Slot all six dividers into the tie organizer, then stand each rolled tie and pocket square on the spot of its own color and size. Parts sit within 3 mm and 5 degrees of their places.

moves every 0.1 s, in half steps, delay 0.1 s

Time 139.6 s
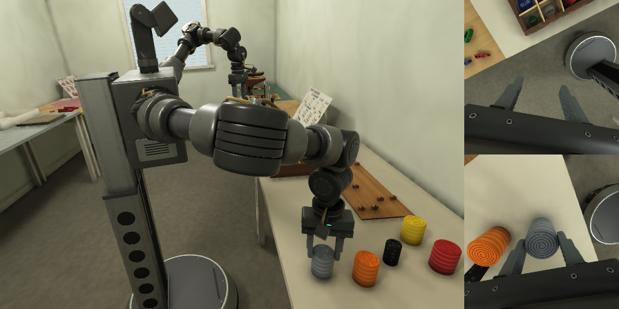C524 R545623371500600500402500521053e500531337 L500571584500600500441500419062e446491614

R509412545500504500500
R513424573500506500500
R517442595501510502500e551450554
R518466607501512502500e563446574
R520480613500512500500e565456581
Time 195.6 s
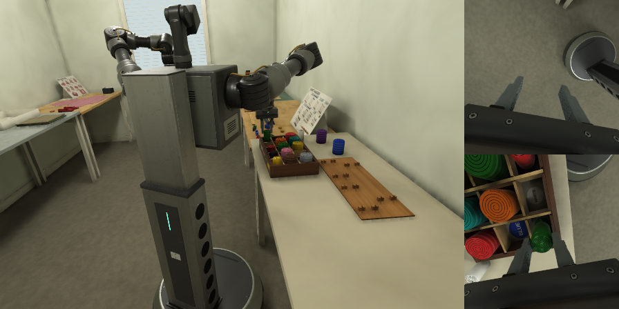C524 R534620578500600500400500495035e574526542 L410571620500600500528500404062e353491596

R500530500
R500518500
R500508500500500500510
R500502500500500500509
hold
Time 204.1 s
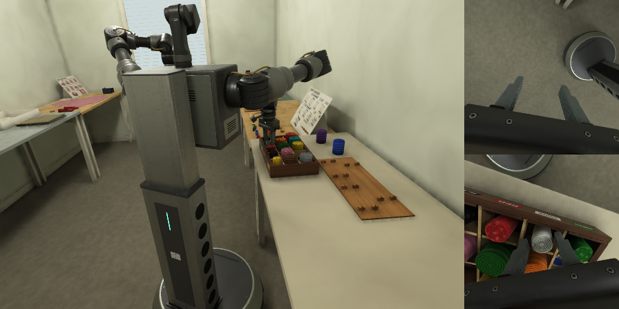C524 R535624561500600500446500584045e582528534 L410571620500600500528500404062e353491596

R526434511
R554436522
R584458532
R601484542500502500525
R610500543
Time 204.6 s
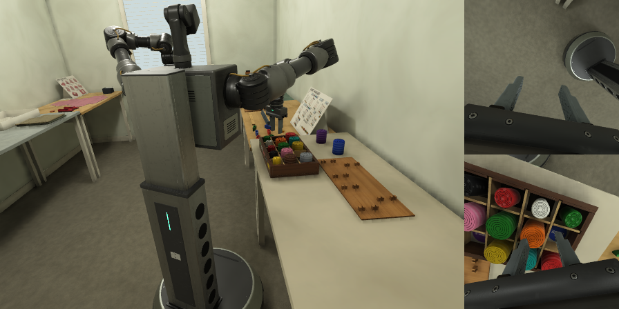C524 R550612568500600500446500584050e587520525 L410571620500600500528500404062e353491596

R611502545500500500500
R608500544e509500487
R608500544e500500500
R610500543e495504510
R611502545e488504518
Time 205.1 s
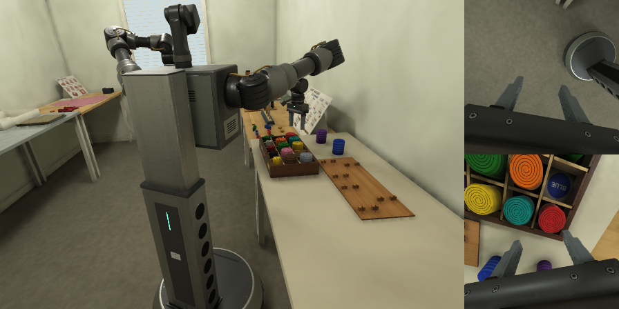C524 R578612579499600500446500584070e589521523 L410571620500600500528500404062e353491596

R611502545e482510530
R607500546
R606506544
R601514542
R573528531
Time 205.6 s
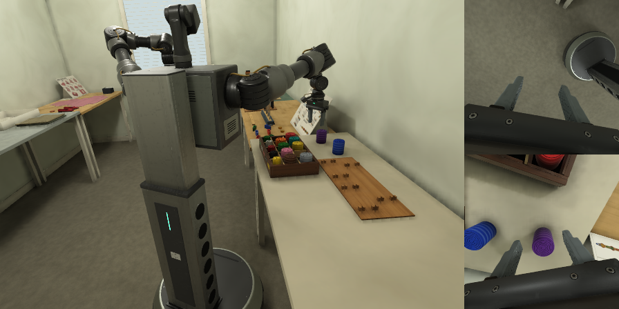C524 R606613590499600500447500585070e580528536 L410571620500600500528500404062e353491596

R539536520
R515528508
R505512503
hold
hold
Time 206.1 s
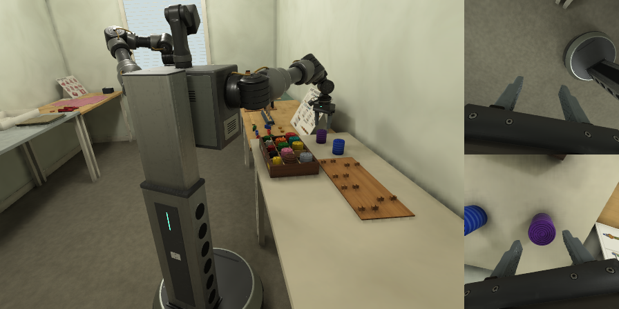C524 R611618593500600500446500584070e576535542 L410571620500600500528500404062e353491596

hold
hold
R498518501
R498536501e496532507
R498546501e491540507
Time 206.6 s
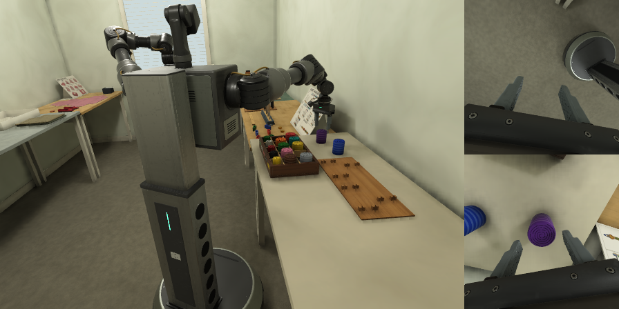C524 R611622593500600500446500584070e575538542 L410571620500600500528500404062e353491596

R500540500
R500528500
R500514500
hold
hold
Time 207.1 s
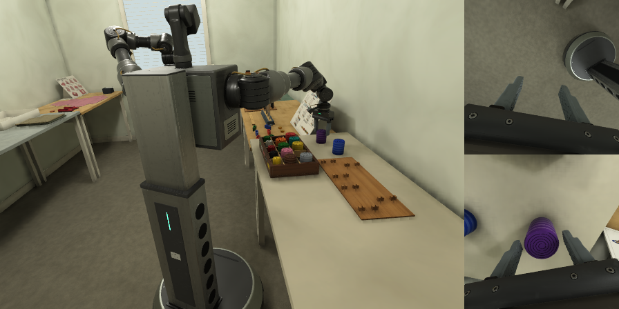C524 R611628593500600500446500584070e574543543 L410571620500600500528500404062e353491596

R500500500500500500479
hold
hold
hold
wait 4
R500476500
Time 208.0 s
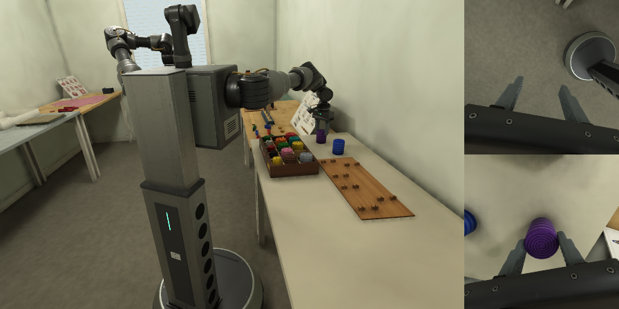C524 R611628593500600500446500584053e574543543 L410571620500600500528500404062e353491596

R497452497
R489426482
R477416463500498500500
R463422442500494500500
R449440425501490502500
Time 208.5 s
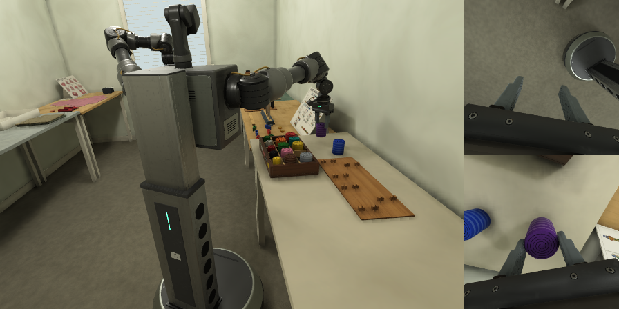C524 R608613589501600500446500584053e585527531 L410571620500600500528500404062e353491596

R442460415499488502500
R441474409499488502500e547462403
R438488406498490501500e537466410
R435496404498490501500e532478416
R435500404499488502500e528494423
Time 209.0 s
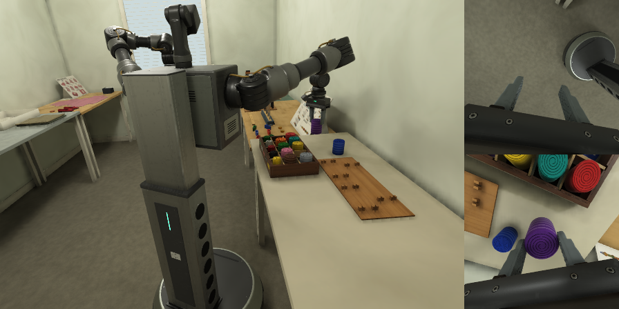C524 R593605566501600501438500578053e597517506 L410571620500600500528500404062e353491596

R438502406499488502500e523500429
R438502406499490502500e520502432
R436502406499490502500e517504437
R436502406499488502500e513502442
R438502408498488501500e509504452
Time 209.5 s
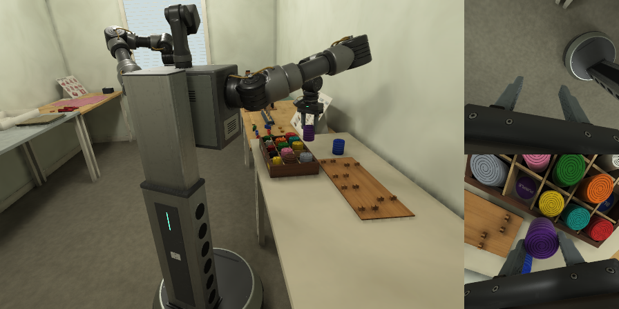C524 R578605543501600501430500572053e602518488 L410571620500600500528500404062e353491596

R449500425498492501500
R464500446
R482502472497498503500
R493502490
hold
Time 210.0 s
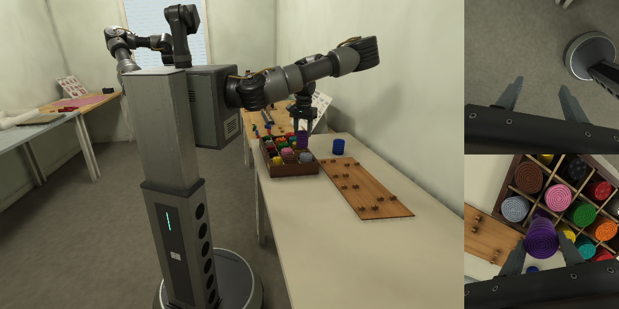C524 R568605529500600500426500568053e603518482 L410571620500600500528500404062e353491596

hold
hold
R499522498
R499546498
R500570500
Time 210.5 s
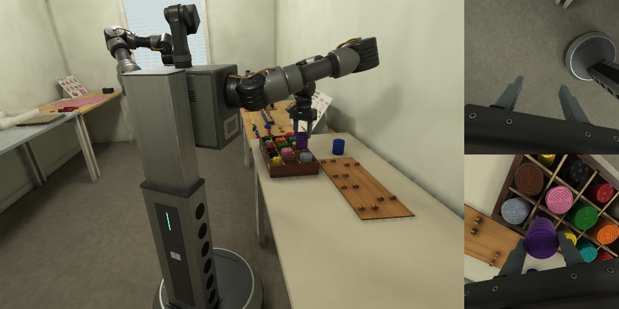C524 R568610528500600500426500568053e604521484 L410571620500600500528500404062e353491596

R502578501
R500570500e502536520
R499552498
R499528498
R499512498502500499510
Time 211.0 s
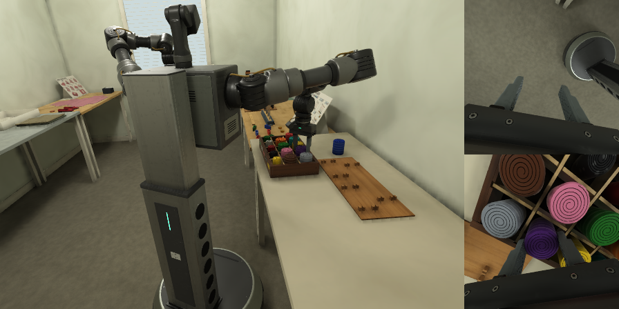C524 R568625528500600500426500567053e604530488 L410571620500600500528500404062e353491596

R500502500502500499509
R500502500500500500500
hold
hold
hold
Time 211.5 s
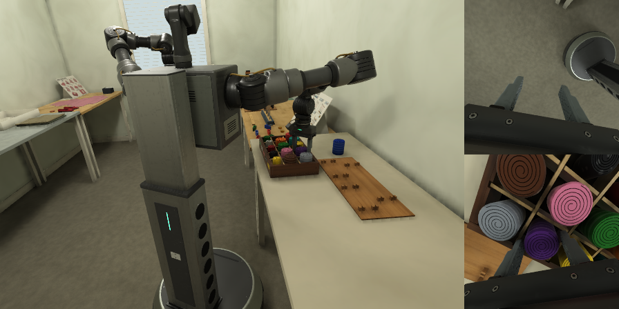C524 R568626528500600500426500567062e604530488 L410571620500600500528500404062e353491596

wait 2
R500478500
R502456501
R512436505
R526434511
R555454526
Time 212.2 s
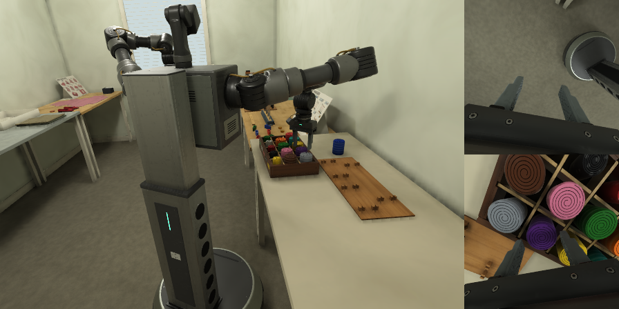C524 R570616529500600500426500567062e604524484 L410571620500600500528500404062e353491596

R580484539500500500508e499490490
R596498545
R596502545499500498500
R596502543
R596500545
